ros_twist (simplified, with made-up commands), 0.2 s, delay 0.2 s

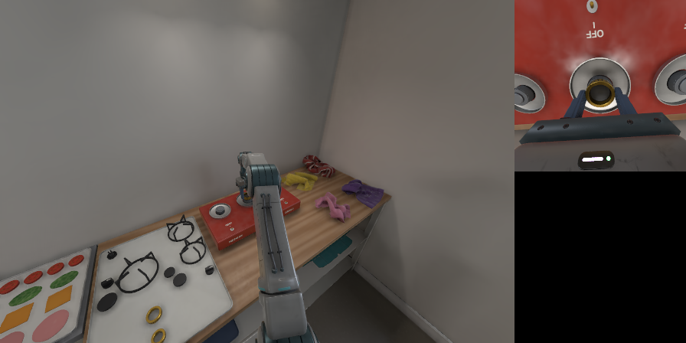R 682 -234 107, 0 0 -100, -6 100 0, 53. Base. Camera 1 104 711, 74 -44 -51, -51 -86 0

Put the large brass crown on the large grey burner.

twist: {linear: {x: 0.000, y: 0.000, z: 0.000}, angular: {x: 0.00, y: 0.00, z: 0.00}}
gripper: {position: 0.037}
cmd_vel: {linear: {x: 0.000, y: 0.000}, angular: {z: 0.00}}
